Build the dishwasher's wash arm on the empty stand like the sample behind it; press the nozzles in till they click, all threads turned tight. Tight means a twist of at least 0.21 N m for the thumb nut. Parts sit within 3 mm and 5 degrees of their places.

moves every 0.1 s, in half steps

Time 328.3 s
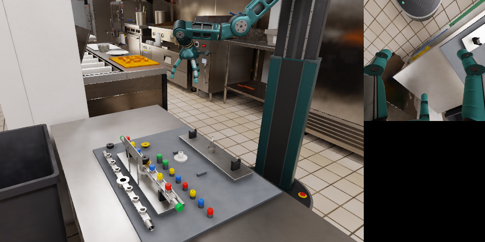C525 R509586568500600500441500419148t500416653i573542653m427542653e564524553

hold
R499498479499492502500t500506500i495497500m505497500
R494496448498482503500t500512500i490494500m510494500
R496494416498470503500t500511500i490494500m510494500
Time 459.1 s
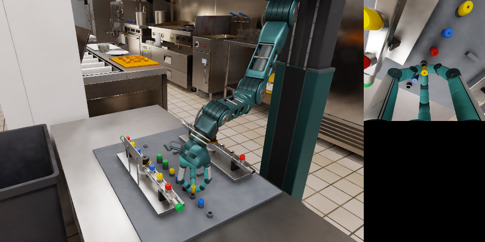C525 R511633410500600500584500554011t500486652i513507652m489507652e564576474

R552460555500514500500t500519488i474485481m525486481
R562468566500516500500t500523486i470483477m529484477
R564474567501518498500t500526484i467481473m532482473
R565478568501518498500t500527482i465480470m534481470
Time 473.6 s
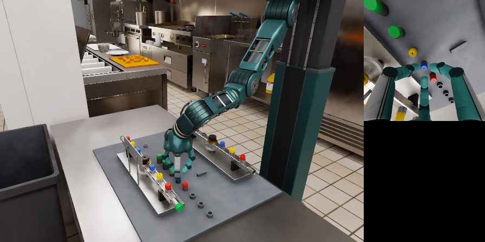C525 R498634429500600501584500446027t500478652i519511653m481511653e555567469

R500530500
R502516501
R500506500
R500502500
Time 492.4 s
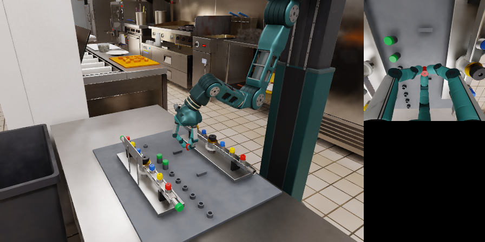C525 R507624461500600499600500496010t500487651i512507651m488507651e572590498

R505486599502532501500
R505486599501532498500
R505484599501534498500
R507484600501534498500
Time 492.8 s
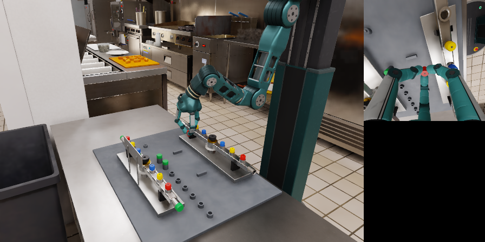C525 R508620483500600499596500471010t500487651i512507651m488507651e576593506

R507486600503532499500
R505486596503532499500
R503486590503530499500
R504488574500524500500
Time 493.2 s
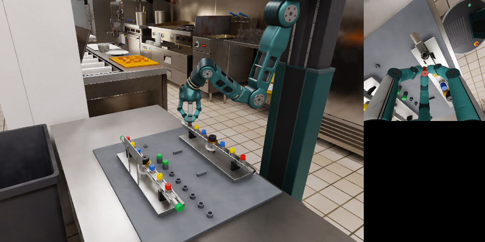C525 R509617504500600500586500449010t500487651i512507651m488507651e578594512

R505492548500516500500
R503496525503510499500
R501498510
hold
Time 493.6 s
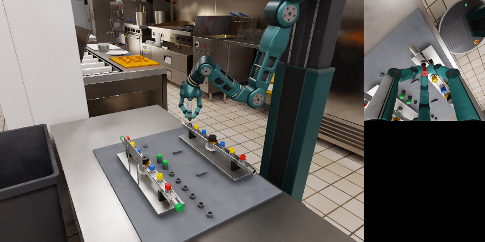C525 R510616509500600500583500444010t500487651i512507651m488507651e578594513

hold
hold
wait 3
R496508502
R496518502498500499500
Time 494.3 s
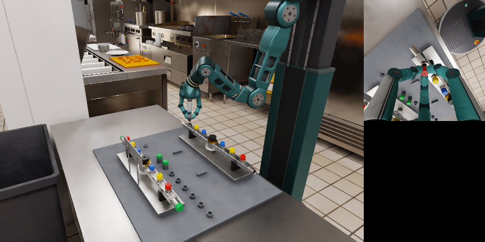C525 R509618509500600500583500444010t500487651i512507651m488507651e578594513

R497522501
R500522500
R500520500
R500520500
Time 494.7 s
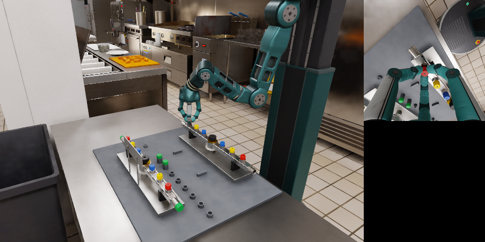C525 R509621509500600500583500444010t500488651i512507651m488507651e580594514

R499522502
R499526502i461478463m539478464
R500526500t500532477m538478463
R500522500
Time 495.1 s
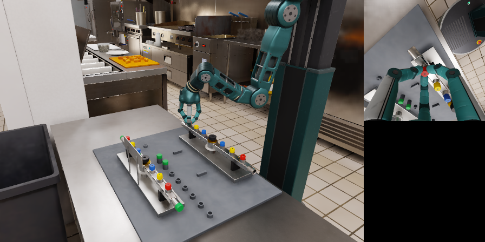C525 R509623509499600499583500444010t500488650i512507651m488507650e580595514

R500524500
R500520500
R500510500
R500498500
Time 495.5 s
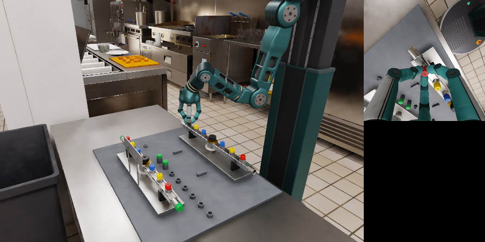C525 R509623509500600500583500444010t500488650i512507651m488507650e580595514

R500496500
hold
hold
hold
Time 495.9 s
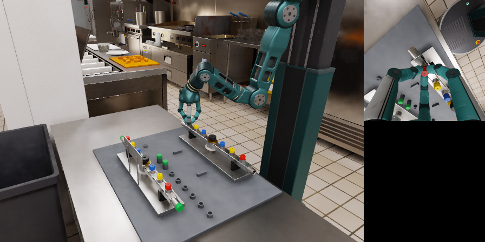C525 R509622509501600500583499444010t500487650i512507651m488507651e580595514

Rt500525484i469482475m531482475
Rt500509496i488493494m512493494
Rt500499500i500500501m500500501
Rt500499500i501500500m499500500
Rt500499499i501501499m499500499
Rt500499499i501501499m499501499
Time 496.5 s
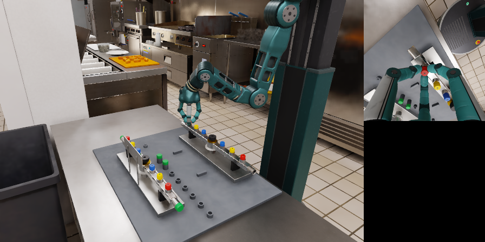C525 R509622509501600500583499444016t500485651i514508652m486508652e580595514

Rt500495499i505503499m496503499
Rt500488501i511506500m489506500
Rt500489502m490506501
Rt500492501i506504501m494504501
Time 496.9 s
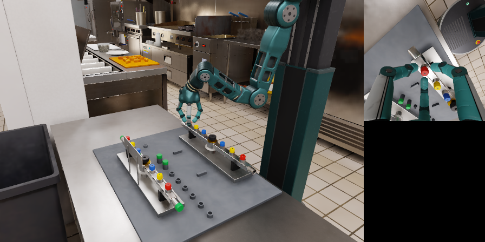C525 R509622509501600500583499444036t500474652i523513651m477513651e580595514

hold
hold
R500496500
R500476500
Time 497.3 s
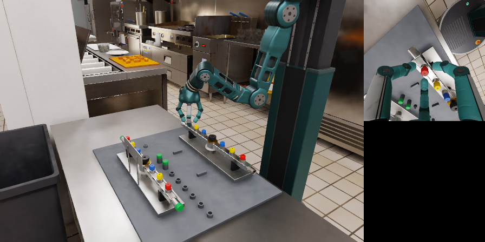C525 R509622509501600500583499444041t500471652i525514652m475514652e580595514

R497456491502500504500
R486466460507498512500
R475488429512496518500
R468506413514496523500
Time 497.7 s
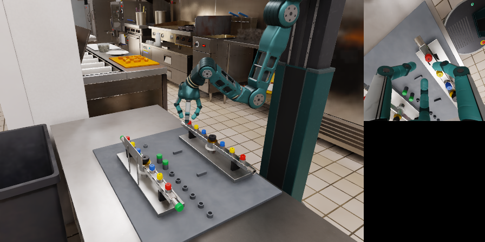C525 R506615501493600505583509446041t500471652i525514652m475514652e577594510

R467514407514496526500
R467518407514496526500
R466516409514496526500
R468516410515496524500
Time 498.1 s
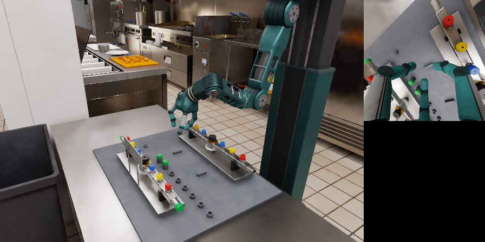C525 R498619481473595516581531450041t500471652i525514652m475514652e576592502

R467518407514496526500
R467518407513496525500
R468518410513496525500
R467522414514496523500
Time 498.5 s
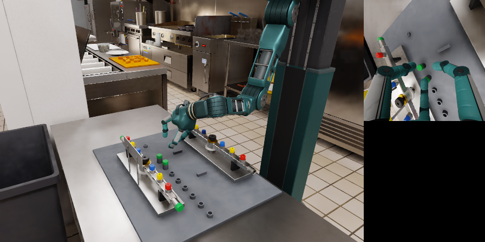C525 R490622461455586525574551457041t500471652i525514652m475514652e571587489

R472530422512496522500
R482542450507496514500
R493550481
R498544499
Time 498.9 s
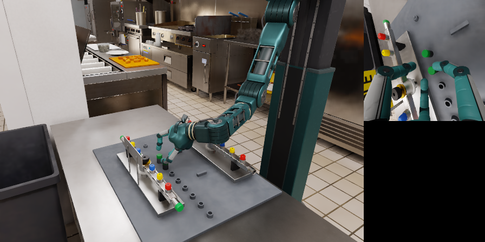C525 R485630450446579530569562463041t500471652i525514652m475514652e567580478

R502530501
R502518501500500500500
R500508500
hold
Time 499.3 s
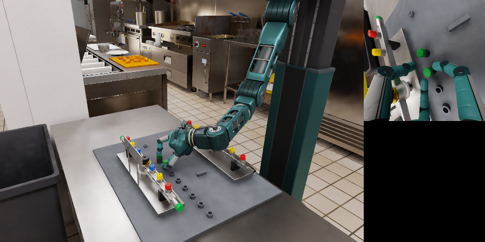C525 R485635450446579529569562463041t500471652i525514652m475514652e566579477

hold
hold
hold
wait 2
Ri489494502m511494502
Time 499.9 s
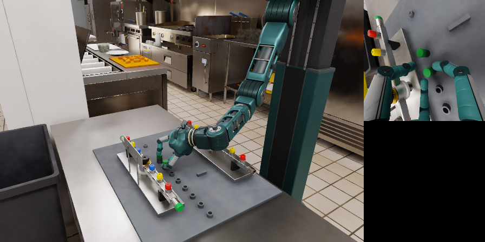C525 R485635450446579529569562463041t500471652i525514652m476514652e566579477

hold
Ri488493500m512493500
Ri486492497m514492497
Ri484490495m516491495
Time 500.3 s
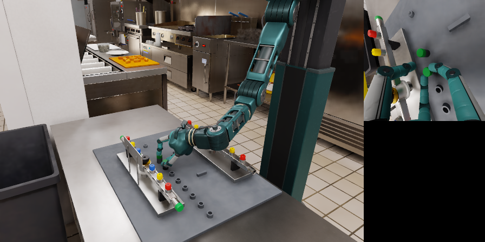C525 R485635450446579529569562463028t500471652i517510655m484509655e566579477

Ri483490493m518490493
hold
Ri483490492
hold
Rm517491492
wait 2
R498474503
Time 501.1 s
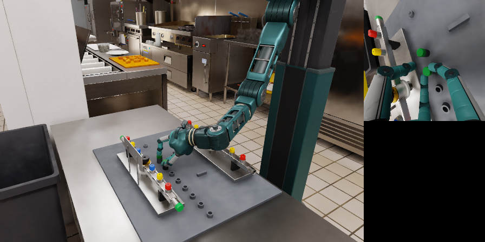C525 R485634450446579529569562463027t500471652i517510656m485509656e566579477

R497448508497500498500
R501452532488502490500
R505466558476504482500
R507478578469504478500
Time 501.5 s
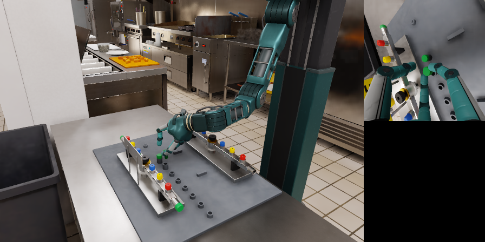C525 R486625456452585522573552456027t500471652i517510656m485509656e569585486

R506486594461504472500
R505492606457504467500
R508494610455506466500
R509494608455506466500
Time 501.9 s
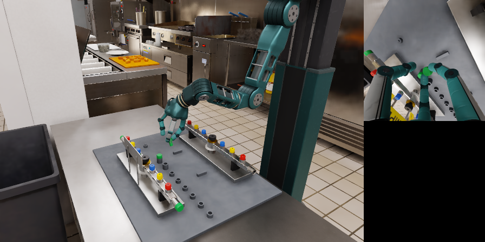C525 R488624478474596494579518442027t500471652i517510656m485509656e571591503

R509496608453506465500
R509496608453506465500
R508496610453504465500
R508498610452504467500
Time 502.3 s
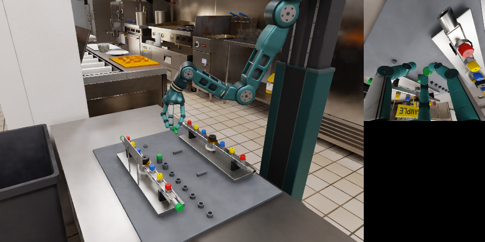C525 R491623498496593465577480439027t500471652i517510656m485509656e566591517

R508500610453506465500
R508500610455506466500
R508498605457504467500
R510498592462504473500
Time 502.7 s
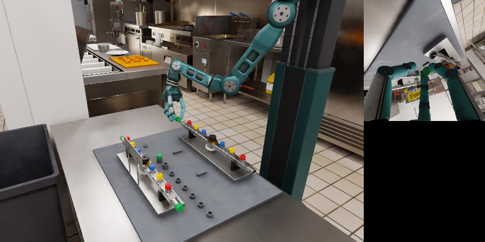C525 R493622524518570431563438453027t500471652i517510656m485509656e555584534

R506498564474504481500
R504500534486502489500
R501500513
R501502503
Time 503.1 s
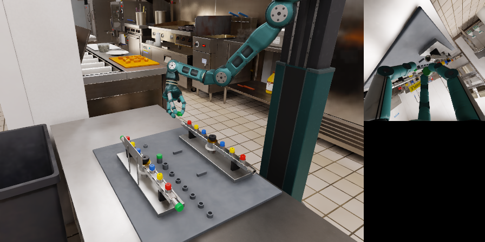C525 R494621533523558422555426462027t500471652i517510656m485509656e550578542

R500502500501500498500
hold
hold
R500500500
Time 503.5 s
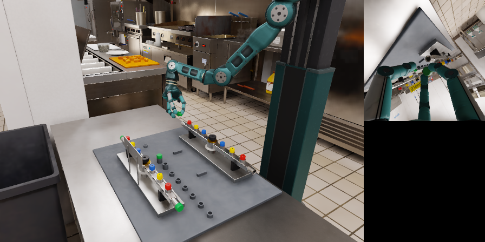C525 R494622533524558422555426462027t500471652i517510656m485509656e549578542

hold
hold
R499520497503502502500
R500540496507504504500
R506542487507502504500
